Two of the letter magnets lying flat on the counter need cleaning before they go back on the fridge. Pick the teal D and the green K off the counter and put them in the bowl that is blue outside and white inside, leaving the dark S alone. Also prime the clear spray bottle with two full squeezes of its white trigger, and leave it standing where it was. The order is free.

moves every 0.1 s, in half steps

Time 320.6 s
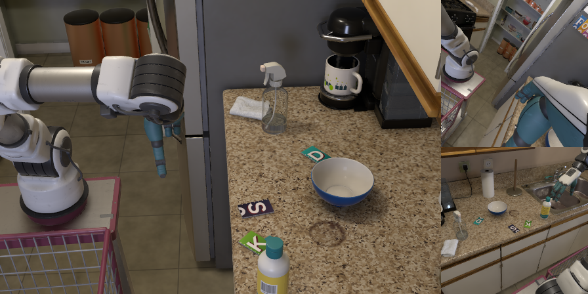C538 R471653449500600500492500600096t515488623i521606624m504606625r487607622e389622451

R498498499
Rm500498500
Ri498500500m500481499r500489501
R497498497i496500500m500456485r500458494
Ri495500500m502446462r502437467
Rm502461457r503452448
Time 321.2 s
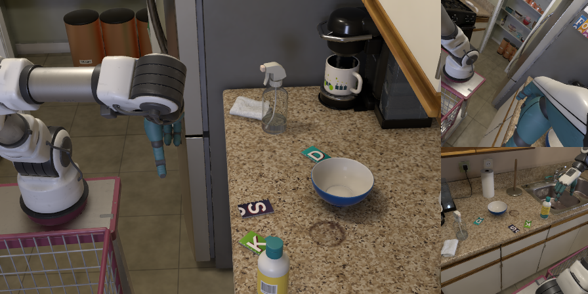C538 R471654449500600500492500600075t515488623i516605624m505551598r489548600e389622451

Ri498500500m502484471r502481459
Rr501497481
Rm500499494r500499493
Rt500501500i500499500m500500495r500500495
R510514502500506500500t500512501i500489501
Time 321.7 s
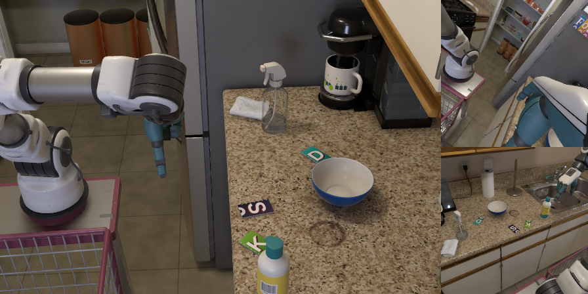C538 R471654449500600500493500600069t515489623i515604624m506543575r490540567e389622451

R527538509501516498500t500515501i500487501
R546562514501526498500t500513498i500485494
R555574518501534498500t500511492i500486486
R561582520499536497500t500511485i500494492e511500500
R563586519500536496500t500507489i500497492e513500501
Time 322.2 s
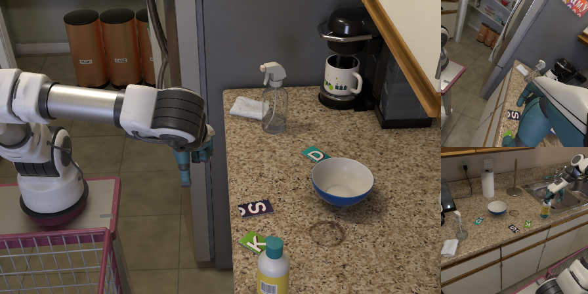C538 R485672454500600499518500598035t516512613i515582614m506543574r490540566e391623450

R563584519500536496500i500500499e517502500
R565586520500538496500t500504500i501493496m500500499r500500499e520504497
R563584521500538496500t500500498i500499498m500500501r500500499e525504497
R563586519500536496500m500500501r500500501
R563586519497536497500r500500501
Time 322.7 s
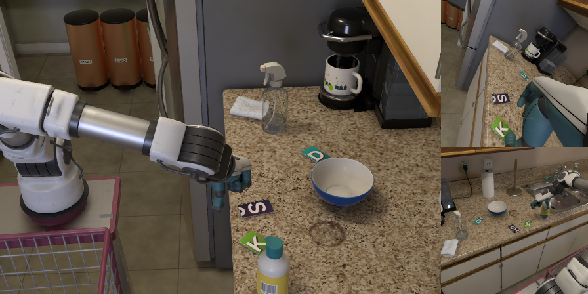C538 R503695460502600499549500587032t515514609i516580610m506543575r490540566e398624449

R561586520497536497500
R559586519500536496500
R555588518500536496500
R542580513497532497500e545504507
R529570509497528497500e537502509
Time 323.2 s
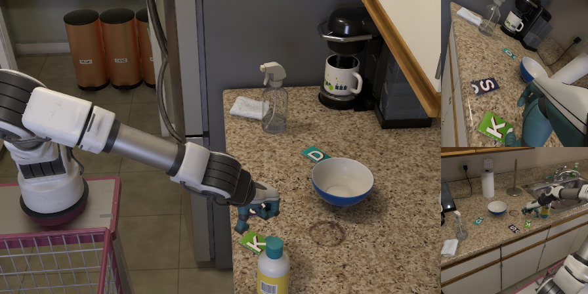C538 R516718465503600496573500568033t515514609i515580610m506543575r490540566e409627449

R514544503499518497500e522502505
R504518500
hold
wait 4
R497496497
hold
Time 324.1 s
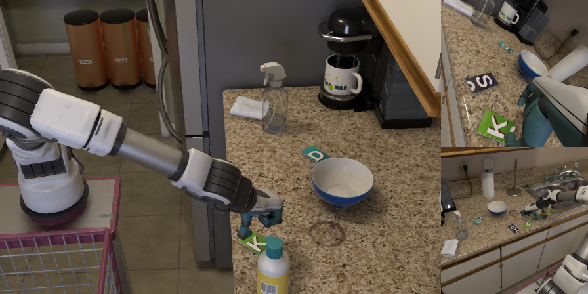C538 R518722465504600496577500564033t515514609i515580610m506543575r490540566e412627449

hold
R496502499
R494524500
R494550500
R496554500500502500500
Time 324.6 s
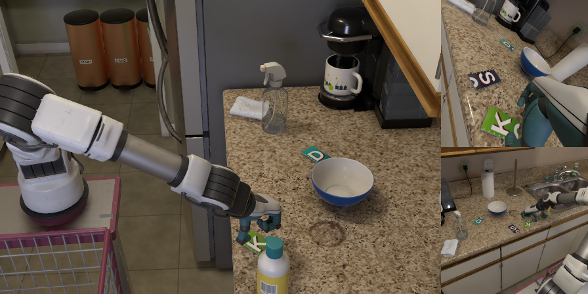C538 R517727465504600496577500564033t515514609i515580610m506543575r490540566e413629447

R496546500
R496532499
R498524499
hold
R498502499
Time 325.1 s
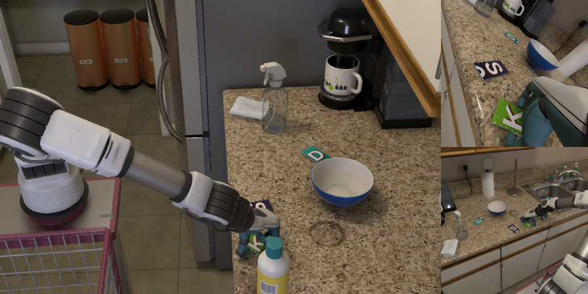C538 R517736465503600496577500563033t515514609i515580610m506543575r490540566e416633444

hold
hold
Rt501505498i501495498
Rt501506498
R499500497
Rt501504499i501494499
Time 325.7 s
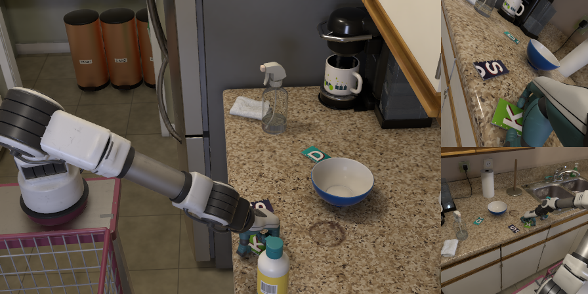C538 R517737465503600496577500563026t516518607i516576608m506543575r490540566e416633444

Rt500500499i500499499
Rt500503499i500496499m500500498r500500498
Rt500506499i501494498m500500497r500500497
Rt500507499m500500497r500500497
R498496499i501493498m500500497r500500497
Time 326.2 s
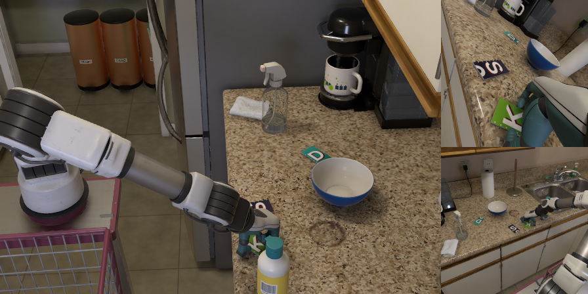C538 R517737465503600496577500563026t517518607i516575608m506543572r490540563e416633444

R498484499m500500497r500500497
R502468501m500500497r500500497
R509448506502500501500
R522432515m500500497r500501497
R542426530503500503500
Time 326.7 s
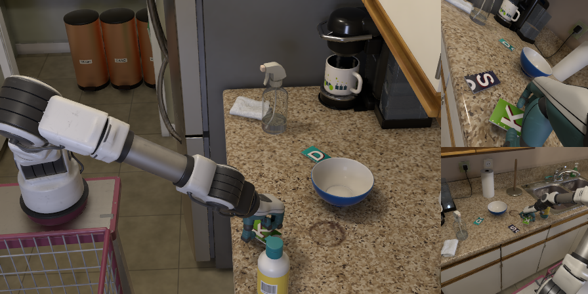C538 R520725468503600497577500563025t516519607i516575608m506544567r490541559e415629448

R560430544505500504500m500500497r500501497e546480542
R575442554505500504500
R582456559504500501500m500501497r500501498
R587468563504500501500
R587478561506500502500
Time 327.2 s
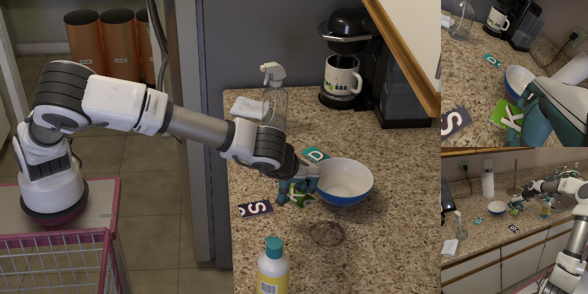C538 R541713484499600501577500563026t516519607i516575608m506544563r490542556e430628458

R590484565505500504500
R589490564
R588492566504500501500e583544529
R583496562504500501500e580556521
R570506550504500501500e569556515
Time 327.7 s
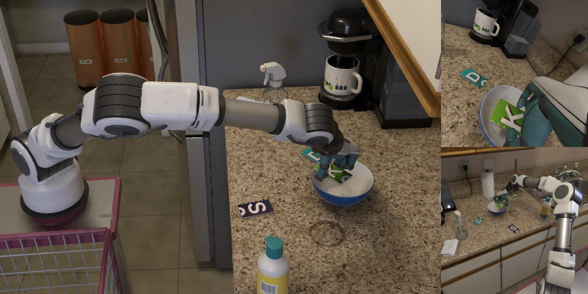C538 R564712501496600504577501564026t516519607i516575608m506545563r490542556e453639466

R549510535
R526506517
R509500506
hold
hold
R499528497502500501500
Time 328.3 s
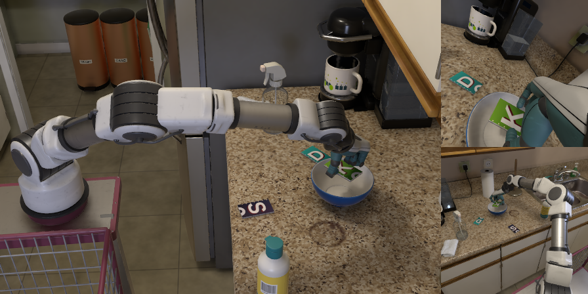C538 R569714505496600505577500564026t516519607i516575608m506545563r490542556e459644468

R499558497
R499568497
R499554497501500498500
R497542497
R496528499
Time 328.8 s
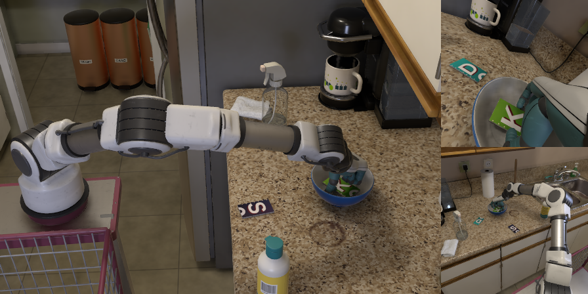C538 R569729505495600506577500564026t516519607i516575608m506545563r490542556e462651465

R497512497
R499502497
hold
R498496499
hold
Rt500503499i501497499
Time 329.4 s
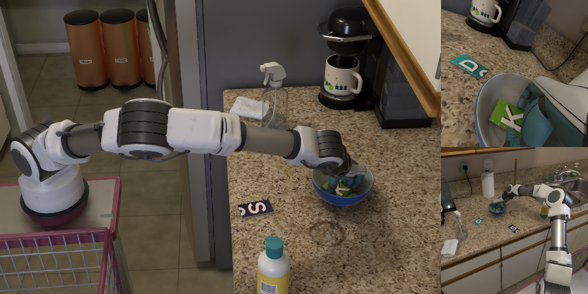C538 R569731505496600506577500564026t516519607i516575608m506545563r490542556e462652465

R499494497t500499500i500499500
R498480499t499498501i500502500
R497454503t499495503i499505501
R493432517502500501500t499497502i499505502m500499503r500499503
R491422537t500498500m500500506r500499505
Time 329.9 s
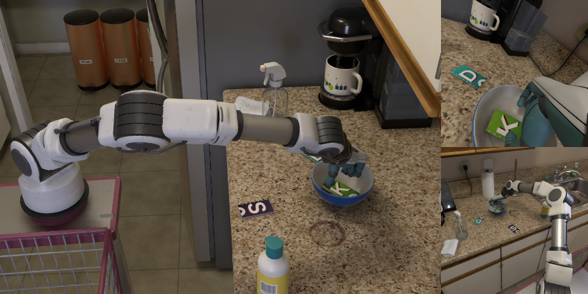C538 R569721507495600506577500563032t515515609i516579609m506544565r490542557e461648466

R485432563501500503500m500500506r500498507e494456541
R482452583503500503500m500500506r500499506e497460546
R480476593m500499505r500499505
R479496595m500500504r500500503
R477510594502502501500
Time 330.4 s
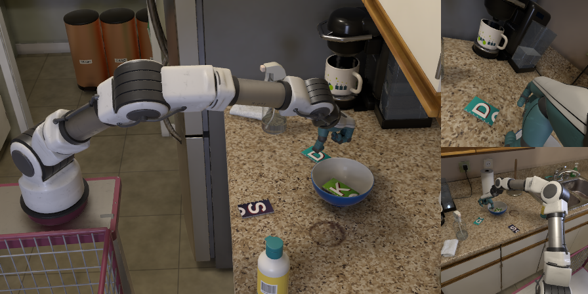C538 R564714531494600508577500563032t516514608i516580610m506544573r490540566e460639477

R479522589504502501500m500500501
R483532573504500501500
R489540549
R492532525
R495514507
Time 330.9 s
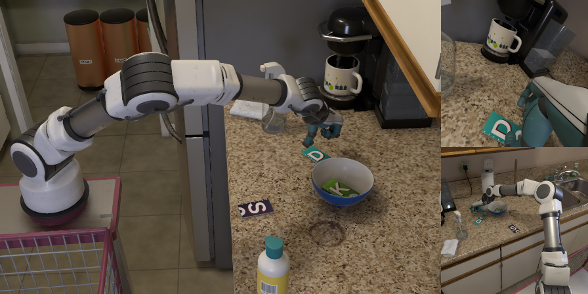C538 R561723545493599509578500563032t516514608i516580610m506543574r490540566e463639483

R496500499
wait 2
R499496497
R499502497
R498524499
R498548499
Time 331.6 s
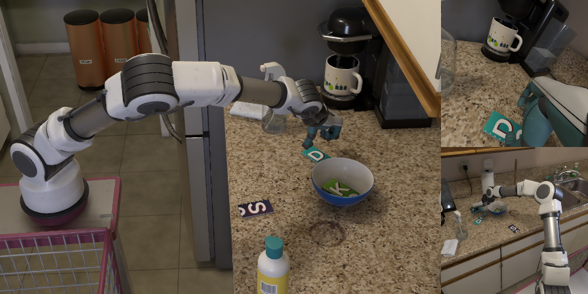C538 R561725545493599509578500563032t516514608i516580610m506543574r490540566e464640483

R498552499e519524501
R499542497e516520502
R496532499e513516501
R496522499e511514500
R496510499
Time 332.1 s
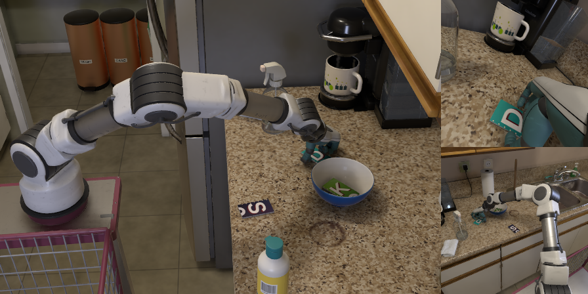C538 R561736545493599509578500563032t516514608i516580610m506543574r490540566e467644483

R499500497
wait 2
Rt501505498i501495498
R499500497
R499500497502500501500t500504499
Ri500499500
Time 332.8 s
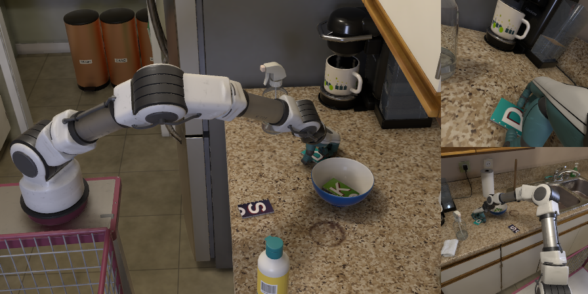C538 R561737545492599510578500563026t517518606i516575608m506543574r490540566e467645483

Ri500497499
Rt500504499i500495499m500500497r500500498
Rr500500497
Rm500500497r500500497
R498496499m500500497r500500497
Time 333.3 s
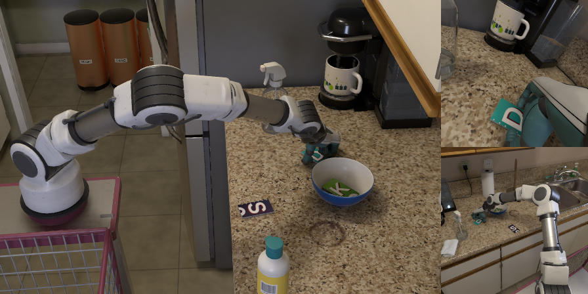C538 R561737545492599510578500563025t516519607i516575608m506544571r490540563e467645482

R498486499m500500497
R499470497r500501498
R499450493500506500500
R498434488500510500500t501505499i501494498m500501498r500501498
R500420478500514500500e473464504
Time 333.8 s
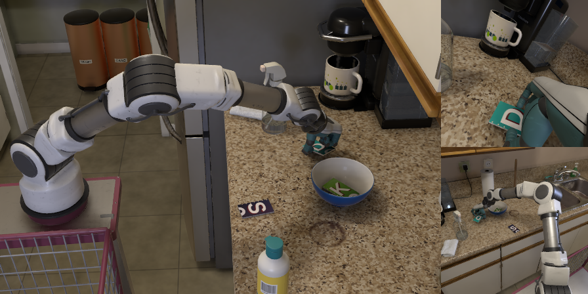C538 R561726544493599510581500559025t517519607i516574608m506544567r490541560e464640484

R507410462500516500500t500507499i501493498m500500497r500501497e468464498
R510420437500518500500e470474490
R515436420500518500500t500507498m500500497r500501498e476490473
R517462405500518500500e485504464
R519482400500518500500
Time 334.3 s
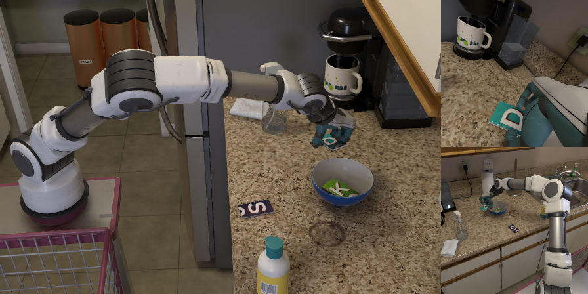C538 R565711525494599511589500545025t517519607i516574608m506544563r490543557e456634479

R517494399500518500500
R517500403500518500500
R512512421500514500500e501524466
R509520445500510500500e505524472
R504516469500506500500e503514486
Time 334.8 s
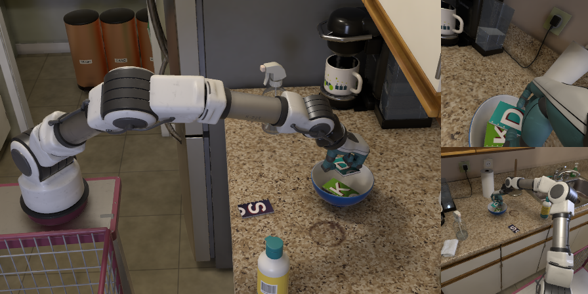C538 R569714505495599512594500533025t517519607i516575608m506544563r490543557e455639470

Re503504499
R499496497498502499500
R498496499
hold
R497502497
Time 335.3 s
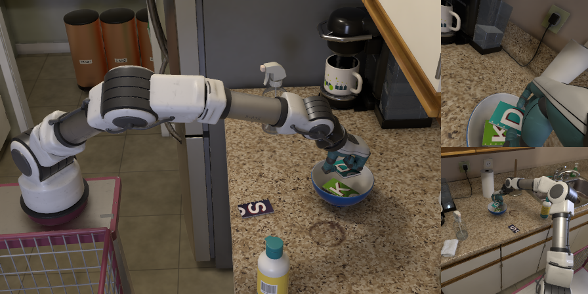C538 R570714505496599511595500532025t517519607i516575608m506544563r490543557e455638470

R495526496
R494552498
R494558498
R496550499
R496538499
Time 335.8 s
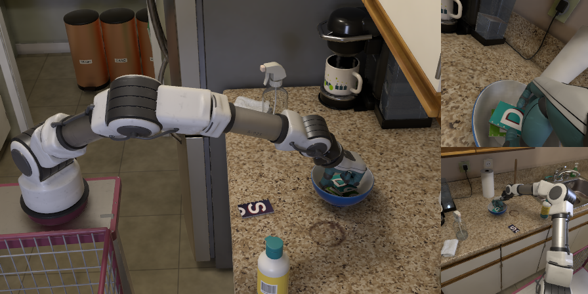C538 R569727505496599511595500532025t517519607i516575608m506544563r490543557e458642469

R496528499
R497514497
hold
hold
hold
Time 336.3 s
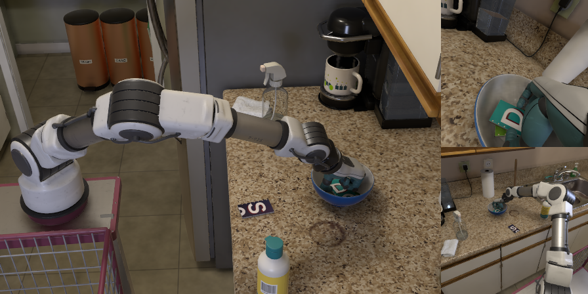C538 R569730505496599511595500532025t517519607i516575608m506544563r490543557e459644468

Rt500503499i501496499
R498490499503500499500t499500500i500499500
R496468505510500502500t499498501i500502500
R488448513517500505500t499495503i499505501
R482438523525500508500t500496502m500500502r500499501
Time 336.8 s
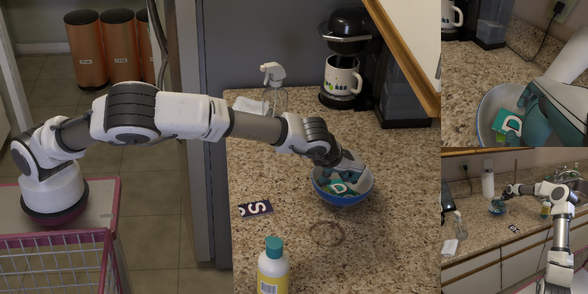C538 R567723507494598520595500532030t516516609i516578609m506544563r490543557e457644466

R478438534532500511500m500499506r500499505
R475446542536500512500m500500506r500498506
R471450546537500511500m500500506r500499506
R466454551537500511500t499500499m500500505r500499504
R466456551537500511500m500500504r500500503
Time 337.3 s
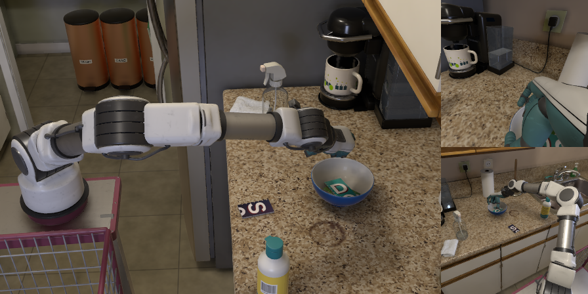C538 R560709521484586549595499532032t516514609i516579609m506544572r490540565e453646458

R468462552537500511500r500500502
R468464554537500511500
R466466553537500511500m500500501
R464468557536500512500
R463468559538500513500
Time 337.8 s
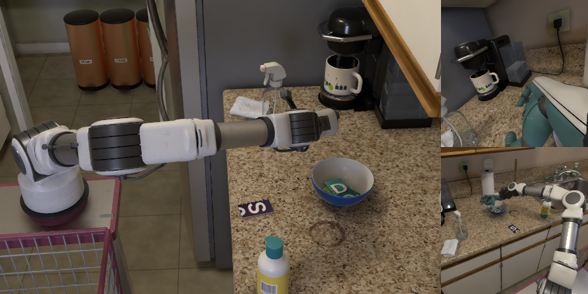C538 R551700537476564573595499531032t515515608i516579609m506544574r490540566e451652451

R465470559539500511500
R466474557537500511500
R466476562537500511500
R467480565537500511500
R468484563535500510500
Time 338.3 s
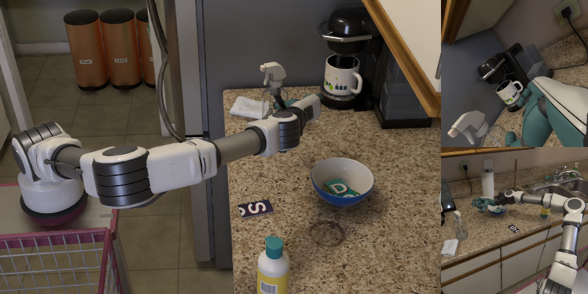C538 R542693554471534590595499531032t515515608i516579609m506544574r490540566e453664444

R471492562533500509500
R476498553529500508500
R485500531517500505500
hold
hold
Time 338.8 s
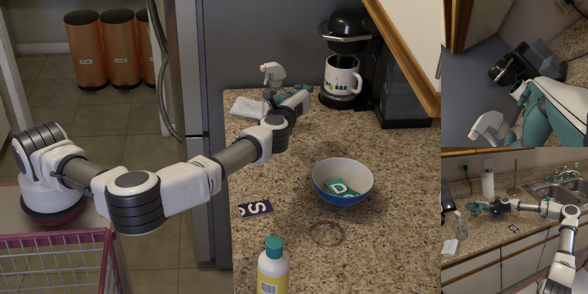C538 R538692563470517594595498531032t515515608i516579609m506544574r490540566e457679442

hold
Rt501499501i500501502
Rt501495507i499506509
Rt503487514i499516515
Rt499480513i500520511
Rt498481507i501514505
